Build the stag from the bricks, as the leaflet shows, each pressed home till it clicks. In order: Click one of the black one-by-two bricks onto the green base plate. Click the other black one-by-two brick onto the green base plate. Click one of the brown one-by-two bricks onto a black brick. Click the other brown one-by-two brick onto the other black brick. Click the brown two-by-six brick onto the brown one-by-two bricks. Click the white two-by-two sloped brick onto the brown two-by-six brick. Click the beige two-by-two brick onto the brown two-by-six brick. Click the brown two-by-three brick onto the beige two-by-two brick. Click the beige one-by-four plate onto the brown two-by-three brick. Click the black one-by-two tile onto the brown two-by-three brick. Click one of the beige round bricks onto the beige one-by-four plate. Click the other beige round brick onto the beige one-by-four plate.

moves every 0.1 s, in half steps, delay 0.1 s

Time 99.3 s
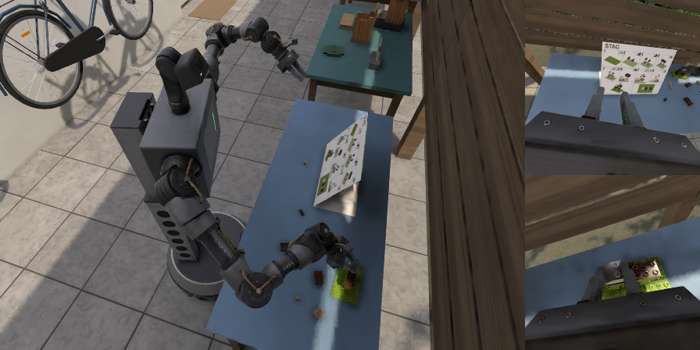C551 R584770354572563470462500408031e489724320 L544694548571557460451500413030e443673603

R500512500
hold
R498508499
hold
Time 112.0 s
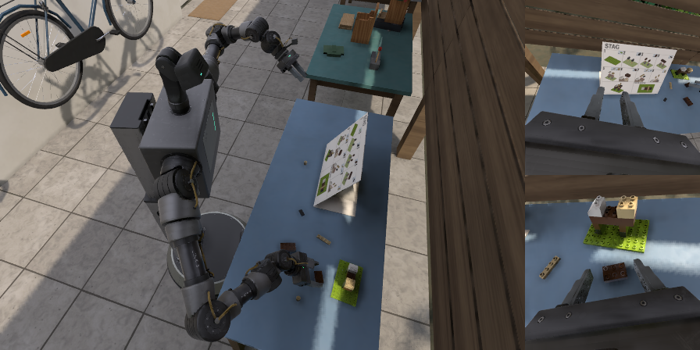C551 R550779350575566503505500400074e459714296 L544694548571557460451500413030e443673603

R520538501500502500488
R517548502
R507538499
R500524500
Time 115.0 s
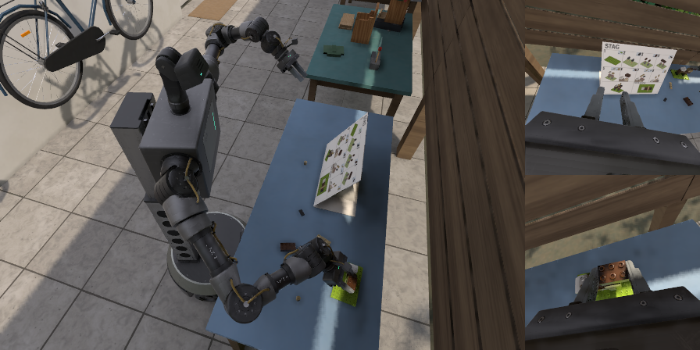C551 R577764336569566472462500407047e482714308 L544694548571557460451500413030e443673603

R499504502
R499508502
R500512500
R500512500
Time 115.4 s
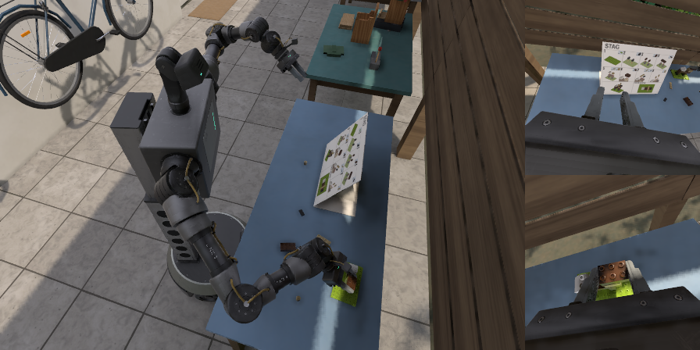C551 R577766336570566472462500407047e482714308 L544694548571557460451500413030e443673603

R498510499
hold
hold
R498514499
R498518499500500504500
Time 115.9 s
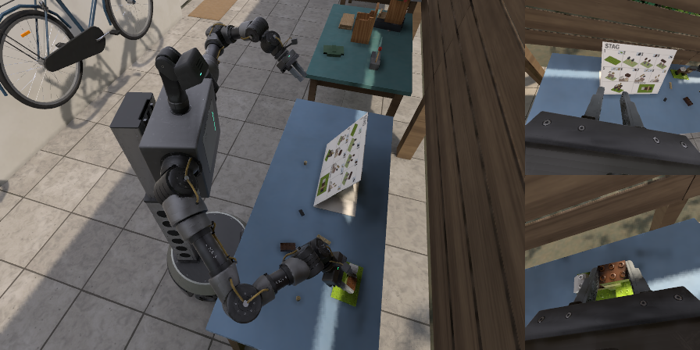C551 R577766336570565472462500407047e481714308 L544694548571557460451500413030e443673603

R498522499
R498522499
R498524499
R498524499502498505500
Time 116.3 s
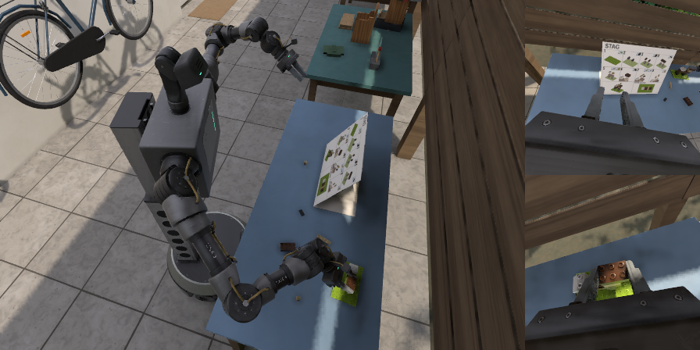C551 R577767336570566471462500407047e481715308 L544694548571557460451500413030e443673603

hold
hold
hold
R498514499
R498504499501500503515
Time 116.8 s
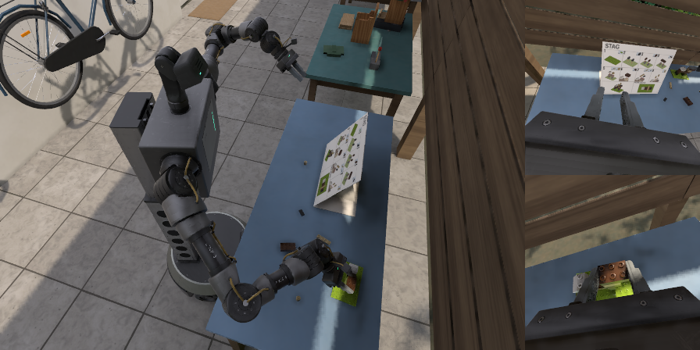C551 R577767336570566472462500407047e481715308 L544694548571557460451500413030e443673603

hold
hold
hold
R499498502
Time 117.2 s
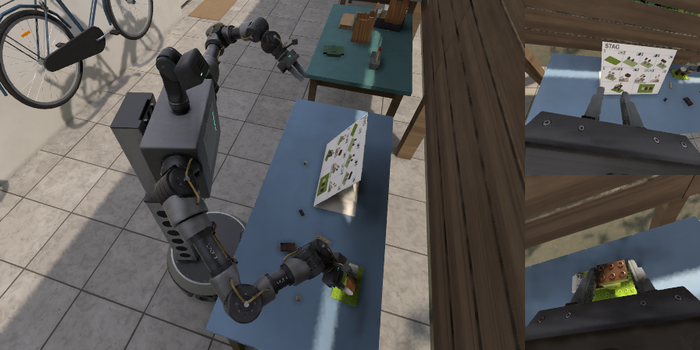C551 R577767336569567472462500407062e481715308 L544694548571557460451500413030e443673603

hold
hold
hold
R502472501500492500500
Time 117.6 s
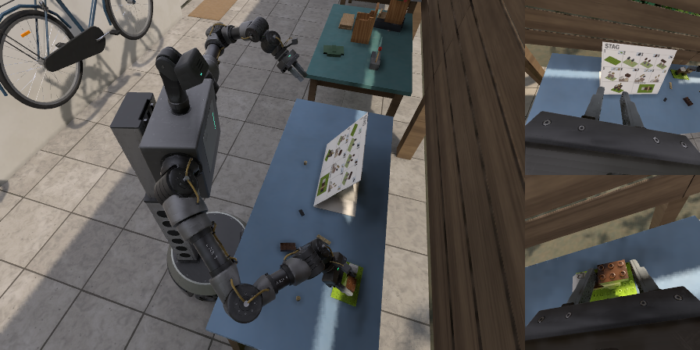C551 R577767336569567472462500407062e481715308 L544694548571557460451500413030e443673603

R500446504500484500503
R497434519500474500500
R490450533500466500505
R487472547500462500500
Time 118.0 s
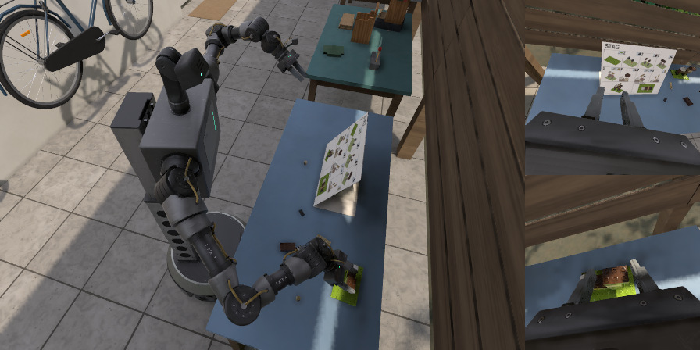C551 R577758339572567480474500404067e480710305 L544694548571557460451500413030e443673603

R483490554500460500504
R482506562500460500500
R479512563500460500503
R478518565501460498500
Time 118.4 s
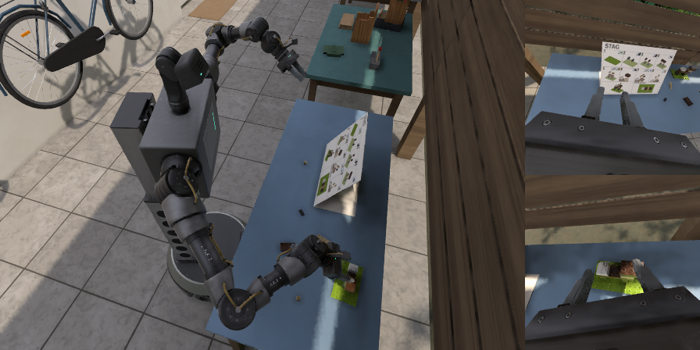C551 R574756349574567499500500400074e477709302 L544694548571557460451500413030e443673603

R477520567501458498504
R477520567501458498500
R475520566500460500503
R475522566502460501500
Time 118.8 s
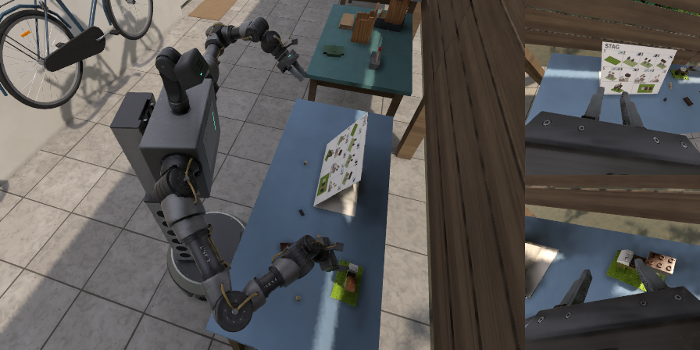C551 R570759361573566517523500403078e475710302 L544694548571557460451500413030e443673603

R475522566503460499504
R475522566501460498500
R474522565501460498503
R475524566500460500500
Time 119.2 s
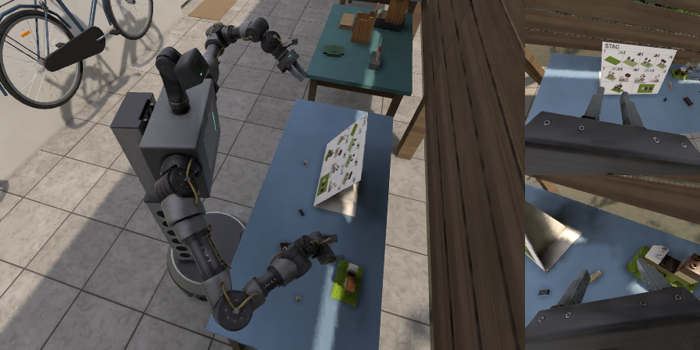C551 R565764373566566536548500412085e475713303 L544694548571557460451500413030e443673603

R477530562500460500500
R484542557500460500500
R491552549502464501500
R500556536502470501500
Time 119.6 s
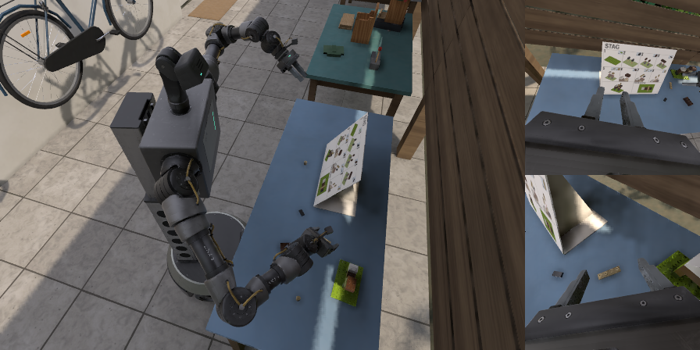C551 R561769385554566552570500428088e478716306 L544694548571557460451500413030e443673603

R503552524500478500503
R504534513501488498500
hold
hold
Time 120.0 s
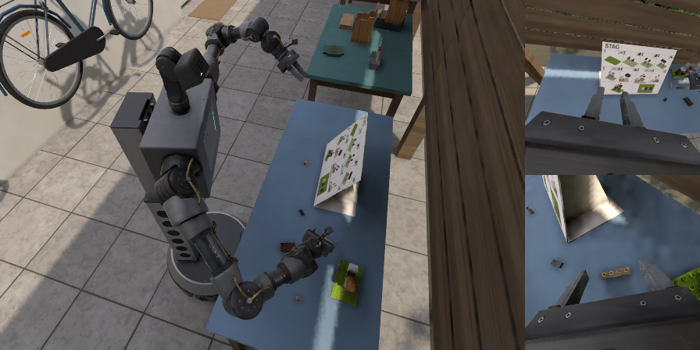C551 R561779391545565561580500440091e481720312 L544694548571557460451500413030e443673603

hold
hold
hold
R505520507499500502495
R512538513499500502487
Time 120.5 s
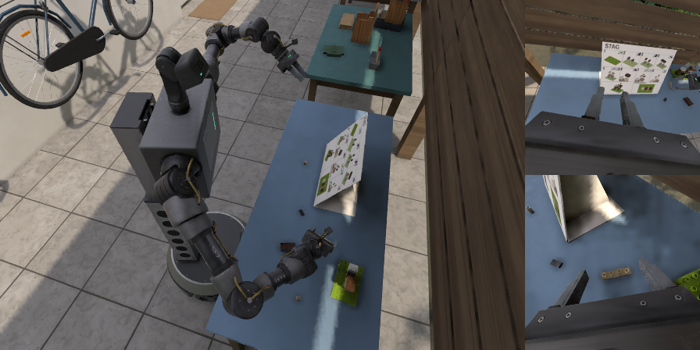C551 R561779391545565561580500440091e482721312 L544694548571557460451500413030e443673603

R511548514
R506538505
R500524500
hold
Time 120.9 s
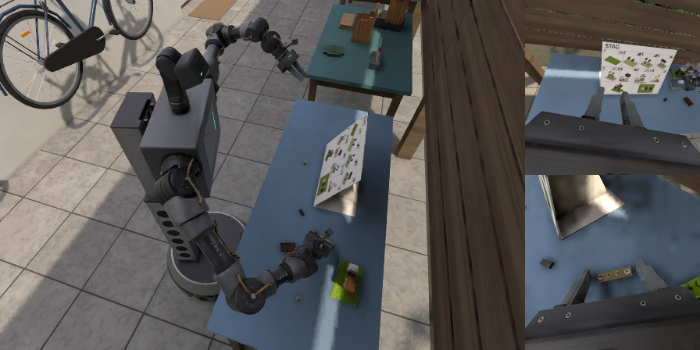C551 R563787393545566561580501440078e483724316 L544694548571557460451500413030e443673603

hold
R500500500500500500476
R500500500
hold
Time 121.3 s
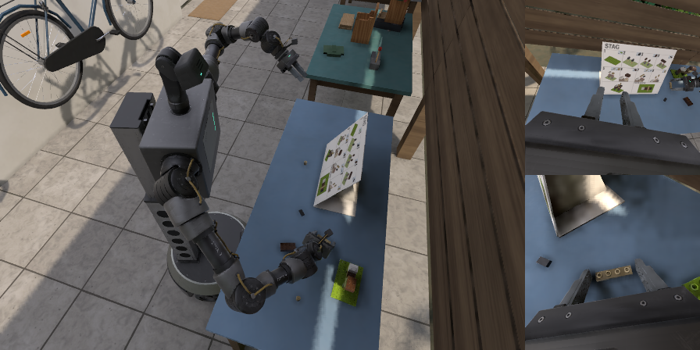C551 R563788393545566561580500440078e483725316 L544694548571557460451500413030e443673603

hold
hold
hold
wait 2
R500470500501498498500
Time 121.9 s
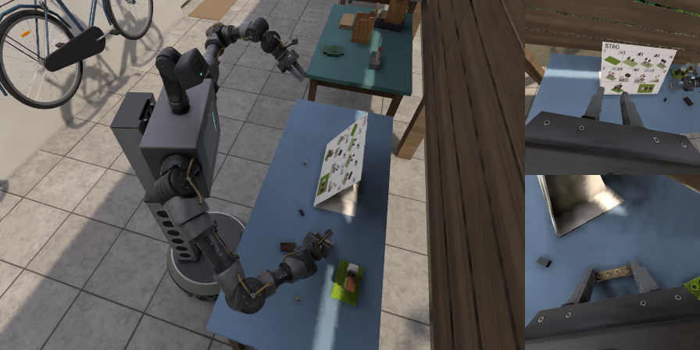C551 R563788393545566561580501440063e483725316 L544694548571557460451500413030e443673603

R502440496501496498500
R508414475500494500500
R515414449499490502500
R522424421500488500500
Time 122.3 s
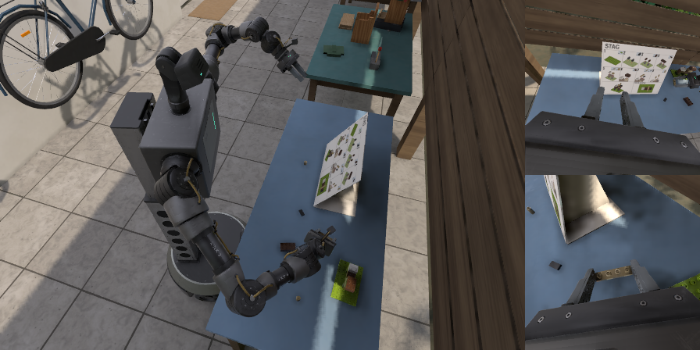C551 R564774389543565562582500443063e484717311 L544694548571557460451500413030e443673603

R528442405500486500500
R530454396500486500500
R532458393500486500500
R531460390500486500500
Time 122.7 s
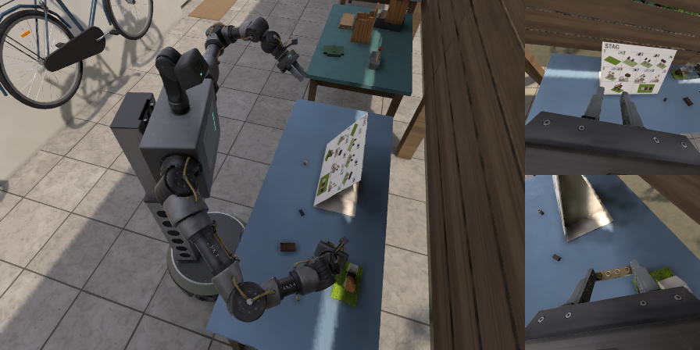C551 R570764370537565566587500451063e485707306 L544694548571557460451500413030e443673603

R532460393499486502500
R533462396499486502500
R530468401499486502500
R523490424500490500500
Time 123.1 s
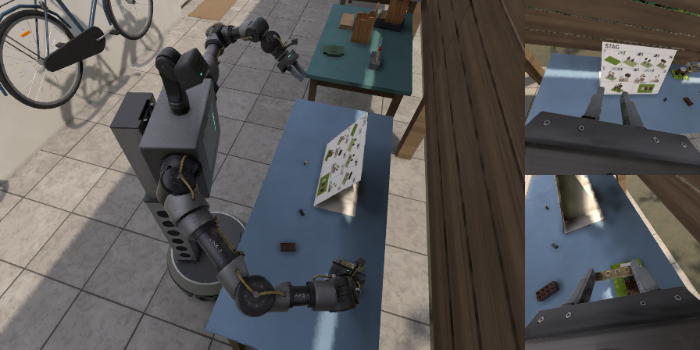C551 R575758352531565569591500458063e490699308 L544694548571557460451500413030e443673603

R517510448498494499500
R508522475e527490523
R503518490e512498508
R499512497
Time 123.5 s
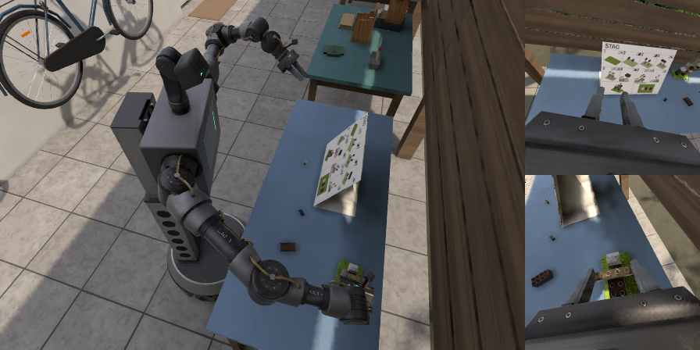C551 R578759342529565570593500462063e499692314 L544694548571557460451500413030e443673603

R498508499500500500500
R500504500
hold
hold
